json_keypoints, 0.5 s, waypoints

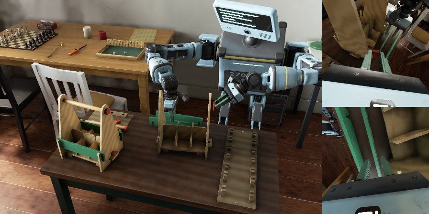R 527 -343 72, 0 9 -100, 100 2 0, 32. L 527 -121 189, 30 -73 -61, -93 -37 0, 21. Base. Camera 1781 -14 1010, -79 -25 -56, -28 96 -2
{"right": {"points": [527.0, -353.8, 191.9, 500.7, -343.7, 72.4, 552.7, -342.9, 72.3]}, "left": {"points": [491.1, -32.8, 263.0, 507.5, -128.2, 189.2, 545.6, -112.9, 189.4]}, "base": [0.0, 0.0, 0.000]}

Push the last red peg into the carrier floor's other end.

{"right": {"points": [526.1, -354.8, 151.3, 499.7, -344.7, 31.8, 551.7, -343.9, 31.7]}, "left": {"points": [491.1, -32.8, 263.0, 517.2, -124.3, 189.2, 535.8, -116.9, 189.3]}, "base": [-0.1, -0.2, 0.000]}
